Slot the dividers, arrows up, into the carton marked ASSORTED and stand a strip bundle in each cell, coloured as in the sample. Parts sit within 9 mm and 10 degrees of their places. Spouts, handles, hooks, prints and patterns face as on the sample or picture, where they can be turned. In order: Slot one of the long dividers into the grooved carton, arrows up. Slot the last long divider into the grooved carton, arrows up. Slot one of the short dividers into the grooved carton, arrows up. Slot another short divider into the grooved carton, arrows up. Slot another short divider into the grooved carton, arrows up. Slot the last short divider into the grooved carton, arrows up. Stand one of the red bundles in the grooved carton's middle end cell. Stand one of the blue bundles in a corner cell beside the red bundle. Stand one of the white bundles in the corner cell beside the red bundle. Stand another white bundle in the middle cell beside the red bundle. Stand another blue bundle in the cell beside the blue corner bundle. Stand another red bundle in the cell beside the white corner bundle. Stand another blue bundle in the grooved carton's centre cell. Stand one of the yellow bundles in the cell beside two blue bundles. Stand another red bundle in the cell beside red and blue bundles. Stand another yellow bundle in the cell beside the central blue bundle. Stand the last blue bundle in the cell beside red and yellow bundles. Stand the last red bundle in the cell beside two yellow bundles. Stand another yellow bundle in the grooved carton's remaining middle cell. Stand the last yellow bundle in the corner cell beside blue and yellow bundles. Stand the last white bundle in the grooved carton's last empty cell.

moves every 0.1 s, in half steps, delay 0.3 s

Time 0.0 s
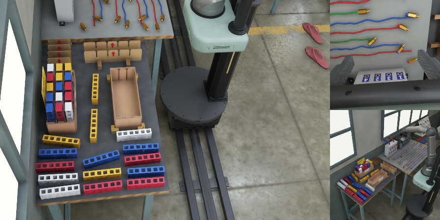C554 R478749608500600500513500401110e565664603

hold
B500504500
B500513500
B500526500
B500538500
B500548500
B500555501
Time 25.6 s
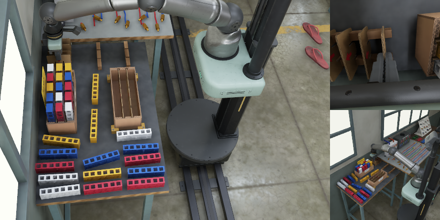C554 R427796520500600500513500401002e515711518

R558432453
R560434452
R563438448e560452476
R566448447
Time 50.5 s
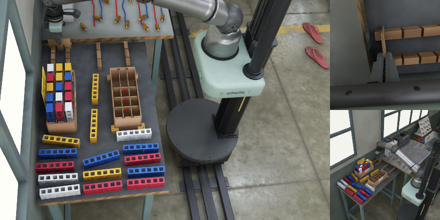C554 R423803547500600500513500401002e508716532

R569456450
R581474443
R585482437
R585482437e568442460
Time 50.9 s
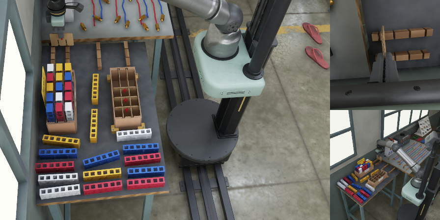C554 R430790541499600500513500401002e518702527

R584482439
R587482438
R586482440
R585484437
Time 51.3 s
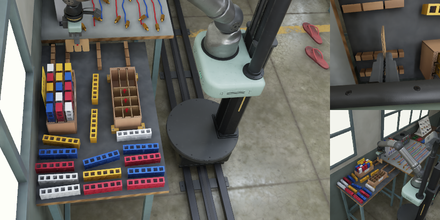C554 R449786528499600500513500401002e533688519

R585486437
R587488438
R585492437
R582496439
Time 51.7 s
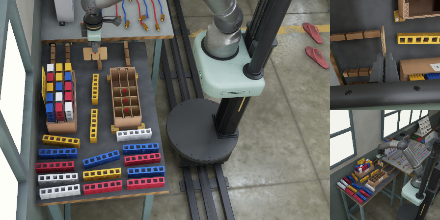C554 R468782514499600500513500401002e550678516

R569498450
R551500464
R528502480
hold
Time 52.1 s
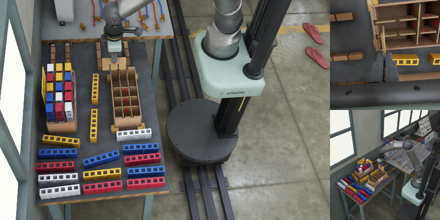C554 R487781501499600500513500401002e562672517

hold
hold
R500514500
R500528500
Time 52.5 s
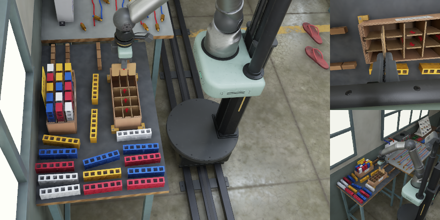C554 R492781497500600500513500401002e564671517

R498532499
R500532500e489512480
R500542500
R501554498
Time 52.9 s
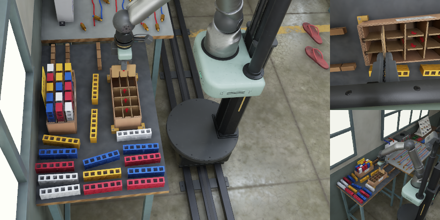C554 R492785497500600500513500401002e562673515

R500562500
R499560502
R499548502
R500536500
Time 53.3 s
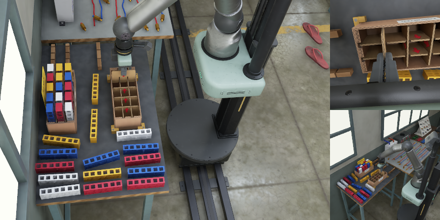C554 R492794497500600500513500401002e558677510

R500520500
hold
hold
R500504500
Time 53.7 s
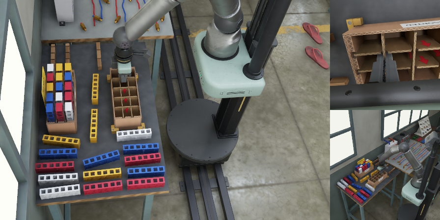C554 R492803497500600500513500401002e554679508

R500502500500500500518
hold
hold
hold
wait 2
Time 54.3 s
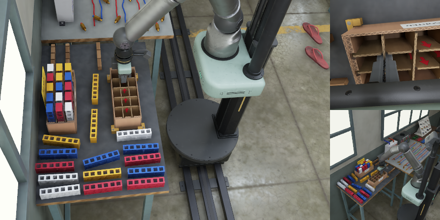C554 R492803497500600500513500401002e554679508

R498494499
R498472499
R503448495499500502500
R519438474500500506500
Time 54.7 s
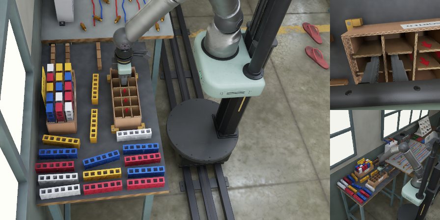C554 R492803497500600500513500401020e554679508

R534440451499500512512
R544452433497500518500
R550464426497500520500
R552468421497500520500
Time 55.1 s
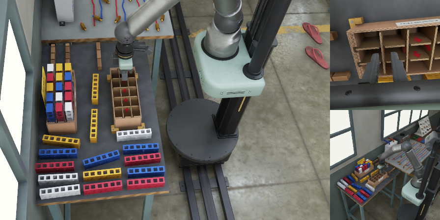C554 R495792493496600500513500401020e565673512

R551468423499500520500
R552470421498498522500e561490497
R554470421496498522500e557494494
R554468421497500520500
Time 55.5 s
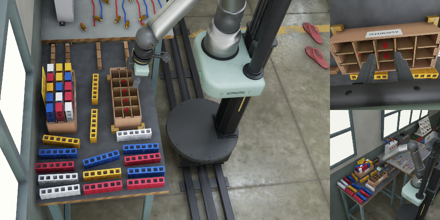C554 R506783477481598498513500401032e579669515

R551468424497500520500
R541476436497500518500
R531482454497500512500
R515490475498500506500
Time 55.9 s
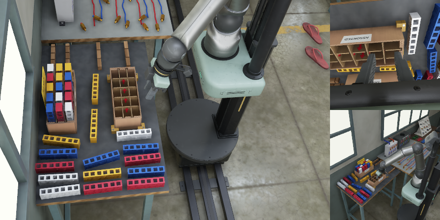C554 R517776459465594496514500401032e591668513

hold
hold
hold
hold
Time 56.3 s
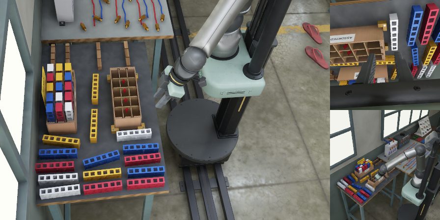C554 R523773451458591494514500401032e595668512

B500501500
B500509500
B500523500
B500538500
B500549500
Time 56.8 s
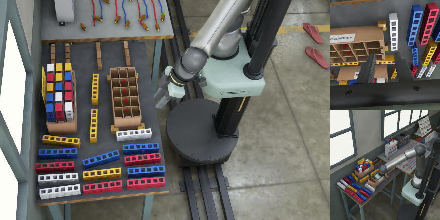C554 R523773451458591494514500401032e595668511

B500552500
B500550500
B500541501
B500527501
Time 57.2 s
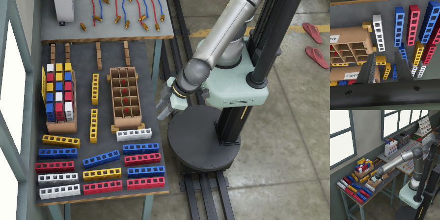C554 R525773433458591494514500401032e598668491

B500512500
hold
hold
hold
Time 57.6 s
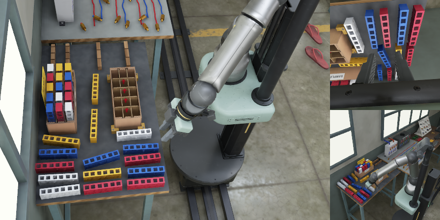C554 R528773417458591494514500401032e600668478

hold
hold
hold
R500508500e500508500
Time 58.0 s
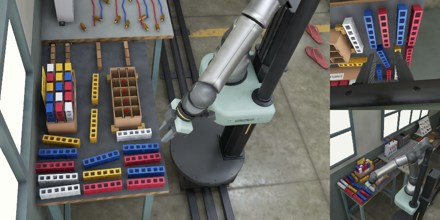C554 R528773417458591494514500401032e599668479

R500522500e500522500
R500536500e500536500
R500546500e501542496
R500552500e500544492
R500546500e499542496
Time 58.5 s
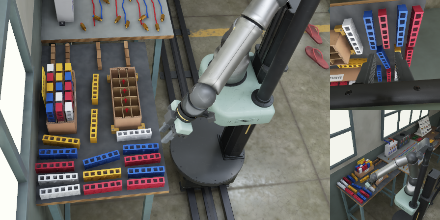C554 R528776417458591494514500401032e599673478

R500540500e500540500
R500536500e499538502
R500536500e499538502
R500536500e499540502
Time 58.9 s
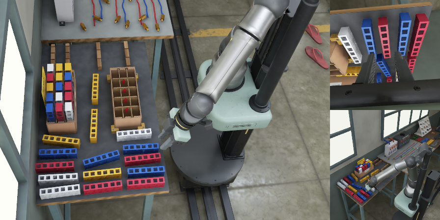C554 R528787417458591494514500401032e600682477

R500534500e499540504
R500526500e500536508
R500512500e498518506
hold
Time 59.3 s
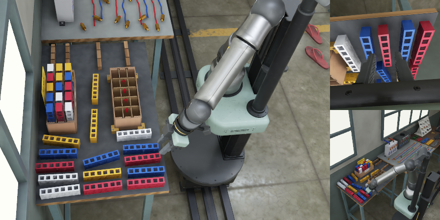C554 R528795417458591494514500401032e600691478

hold
R500502500
hold
R498504499
